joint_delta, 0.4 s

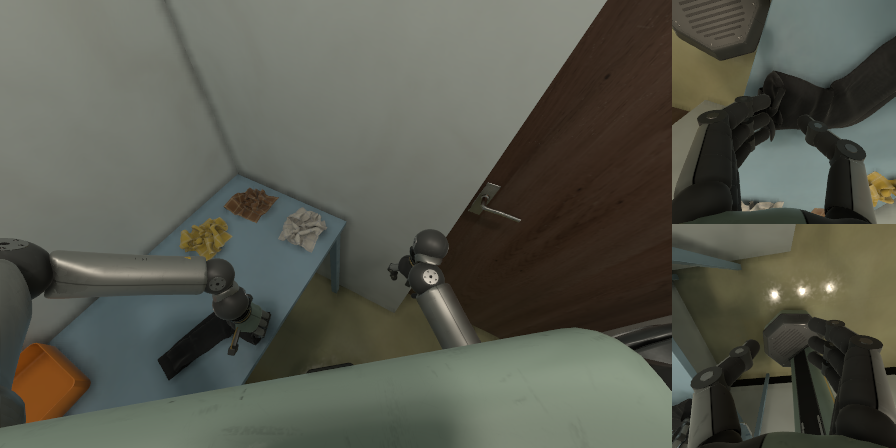R joints -12 10 -8 116 34 -105 107, 382 -272 935, 2 0 -100, -65 -76 -1, 57, tips 0 -38 145, 23 36 147, 0 36 147, -23 36 147. L joints 69 39 -122 109 -54 -33 49, 348 216 866, 3 8 -100, 30 95 9, 32, tips 0 25 145, 23 -24 147, 0 -24 147, -23 -24 146. Torso joints 941. Base. Head -9 54. Camera 127 -13 1657, 57 -9 -81, -15 -99 0

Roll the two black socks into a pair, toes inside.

R500499501500500500499501t500500500i500501500m500500500r500500500 L500499501499497503501504t500503500i500498500m500498500r500498500 B500500500
